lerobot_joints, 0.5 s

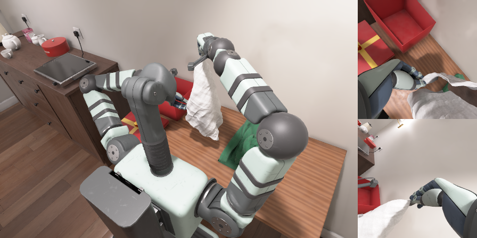R joints 170 17 60 95 19 -18 -22, 429 91 473, 42 39 -82, 53 63 57, 0, tips 11 39 105, 18 41 105, 4 43 107, -10 38 103. L joints 149 59 69 133 71 -17 84, 429 178 206, 41 -75 -52, -26 -64 72, 0, tips 12 -32 106, 18 -43 106, 3 -41 107, -10 -38 103. Torso joints 582. Base. Camera -204 -329 863, 54 50 -67, 59 -80 -11
{"right_j1.pos": 170.0, "right_j2.pos": 17.5, "right_j3.pos": 60.0, "right_j4.pos": 94.8, "right_j5.pos": 18.5, "right_j6.pos": -18.2, "right_j7.pos": -22.3, "right_grip.pos": 0, "right_thumb_x.pos": 11.0, "right_thumb_y.pos": 38.6, "right_thumb_z.pos": 104.7, "right_index_x.pos": 17.9, "right_index_y.pos": 41.1, "right_index_z.pos": 105.2, "right_middle_x.pos": 3.6, "right_middle_y.pos": 42.7, "right_middle_z.pos": 106.9, "right_ring_x.pos": -10.5, "right_ring_y.pos": 38.5, "right_ring_z.pos": 102.5, "left_j1.pos": 148.6, "left_j2.pos": 59.1, "left_j3.pos": 69.2, "left_j4.pos": 132.8, "left_j5.pos": 71.1, "left_j6.pos": -16.9, "left_j7.pos": 84.4, "left_grip.pos": 0, "left_thumb_x.pos": 12.5, "left_thumb_y.pos": -31.7, "left_thumb_z.pos": 105.9, "left_index_x.pos": 18.4, "left_index_y.pos": -43.4, "left_index_z.pos": 105.8, "left_middle_x.pos": 3.2, "left_middle_y.pos": -40.7, "left_middle_z.pos": 106.8, "left_ring_x.pos": -10.3, "left_ring_y.pos": -38.1, "left_ring_z.pos": 102.7, "t1.pos": 582.1, "forward.pos": 0.0, "left.pos": 0.0, "turn_left.pos": 0.0}

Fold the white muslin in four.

{"right_j1.pos": 170.0, "right_j2.pos": 17.5, "right_j3.pos": 60.0, "right_j4.pos": 94.9, "right_j5.pos": 18.6, "right_j6.pos": -18.2, "right_j7.pos": -22.3, "right_grip.pos": 0, "right_thumb_x.pos": 17.7, "right_thumb_y.pos": 71.4, "right_thumb_z.pos": 86.3, "right_index_x.pos": 15.6, "right_index_y.pos": 22.1, "right_index_z.pos": 95.1, "right_middle_x.pos": 4.5, "right_middle_y.pos": 29.4, "right_middle_z.pos": 99.7, "right_ring_x.pos": -10.5, "right_ring_y.pos": 39.2, "right_ring_z.pos": 101.7, "left_j1.pos": 148.6, "left_j2.pos": 59.1, "left_j3.pos": 69.2, "left_j4.pos": 132.8, "left_j5.pos": 71.1, "left_j6.pos": -16.9, "left_j7.pos": 84.4, "left_grip.pos": 0, "left_thumb_x.pos": 17.1, "left_thumb_y.pos": -67.2, "left_thumb_z.pos": 86.6, "left_index_x.pos": 15.7, "left_index_y.pos": -24.3, "left_index_z.pos": 96.4, "left_middle_x.pos": 4.2, "left_middle_y.pos": -28.4, "left_middle_z.pos": 99.7, "left_ring_x.pos": -10.2, "left_ring_y.pos": -37.7, "left_ring_z.pos": 102.6, "t1.pos": 582.1, "forward.pos": -0.1, "left.pos": 0.0, "turn_left.pos": 0.0}
